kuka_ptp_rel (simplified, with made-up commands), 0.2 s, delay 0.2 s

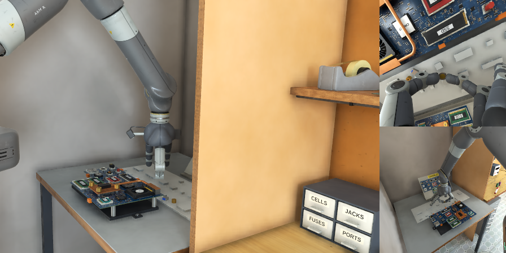R joints 15 43 -9 101 -1 43 -72, 580 -210 56, 1 0 -100, 86 52 0, 12, tips 0 -19 158, 30 118 162, 0 17 160, -30 118 162. Torso joints 780. Base. Camera -464 -777 437, 90 40 -18, 41 -91 4

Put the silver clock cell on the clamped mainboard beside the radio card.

PTP_REL {A1 -4.84, A2 -3.07, A3 -7.43, A4 7.33, A5 7.53, A6 -2.10, A7 16.16}
GRIP(10.2)
SET_torso({t1 1.0})
